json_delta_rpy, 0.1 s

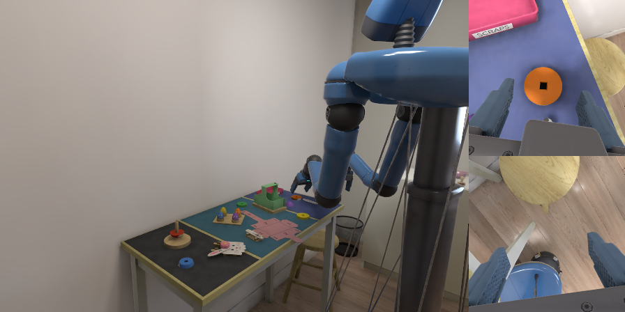R 488 -366 32, 14 -3 -99, -18 -98 1, 94. L 563 -103 60, 55 -14 -82, -26 -96 -1, 78. Base. Camera -504 1023 554, 82 -54 -20, -55 -84 0

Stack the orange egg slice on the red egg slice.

{"left": {"position": {"x": 0.5, "y": 0.4, "z": -0.5}}}
